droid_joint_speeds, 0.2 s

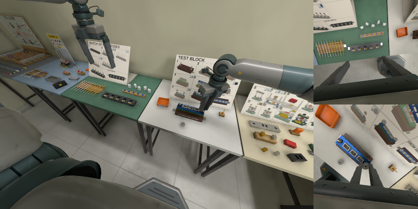R joints 95 26 -94 100 -86 87 -142, 600 -88 868, 0 0 -100, 57 -82 0, 25. L joints -23 128 24 96 124 -84 19, 535 486 1072, 0 0 -100, 0 -100 0, 128. Torso joints 596. Camera 130 29 1322, 65 24 -73, 35 -94 0

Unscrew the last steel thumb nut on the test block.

[0.01, 0.01, -0.06, 0.01, 0.01, -0.05, 2.04, 0.69, -0.01, -0.01, -0.01, 0.02, -0.01, 0.02, 0.01, 0.00, 0.013]
